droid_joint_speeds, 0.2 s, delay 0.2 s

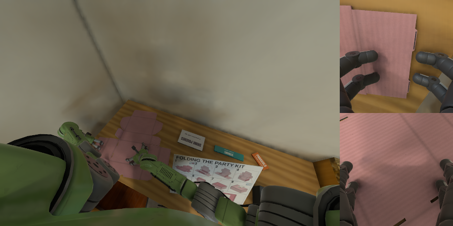R joints -67 -18 54 42 4 -45 113, 309 282 26, 33 56 -76, 86 -51 1, 126, tips 18 -74 147, 18 74 147, -18 74 147, -18 -73 147. L joints 62 19 34 24 36 -103 -121, 313 604 6, -1 -15 -99, 0 99 -15, 50, tips 18 33 131, 18 -33 132, -18 -33 132, -18 33 132. Torso joints 801. Base. Camera 102 13 839, 59 10 -80, 16 -99 0

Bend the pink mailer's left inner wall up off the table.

[0.00, 0.00, 0.00, 0.00, 0.00, 0.00, 0.00, 0.00, 0.000, 0.000, 0.000, 0.000, 0.000, 0.000, 0.000, 0.006, 0.000, 0.000, -0.007, 0.000, -0.02, -0.15, 0.12, 0.06, 0.02, -0.04, 0.04, 0.60, 0.000, 0.000, 0.005, 0.000, 0.000, 0.000, 0.000, 0.000, 0.000, 0.000, 0.000, 0.000, 0.000, 0.000, 0.000, 0.00]
